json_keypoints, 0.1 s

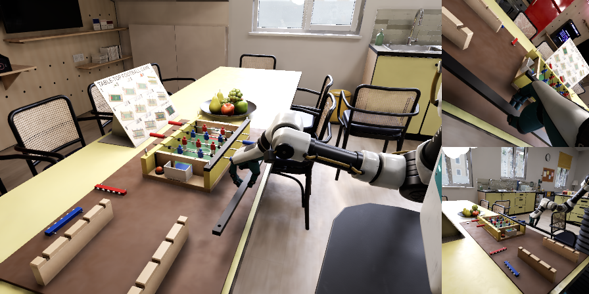R 425 -372 817, 2 -12 -99, 99 11 1, 15, tips 15 31 124, 24 61 125, 7 61 126, -10 41 57, -22 41 51. Base. Camera 160 289 1286, 41 -79 -45, -89 -46 0
{"arm": {"points": [422.5, -357.7, 936.6, 407.7, -374.2, 817.3, 442.4, -370.5, 817.6], "thumb": [15.1, 31.1, 124.3], "index": [23.9, 61.0, 125.5], "middle": [7.1, 60.9, 125.9], "ring": [-10.2, 41.5, 56.6], "little": [-21.8, 41.4, 51.4]}, "base": [0.0, 0.0, 0.000]}

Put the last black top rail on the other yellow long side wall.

{"arm": {"points": [436.5, -359.8, 978.2, 428.6, -375.2, 859.1, 448.7, -373.2, 859.2], "thumb": [16.8, 49.8, 118.4], "index": [22.4, 52.0, 122.5], "middle": [5.9, 51.4, 121.8], "ring": [-10.2, 43.5, 55.6], "little": [-21.5, 41.5, 51.1]}, "base": [0.0, -0.1, 0.000]}
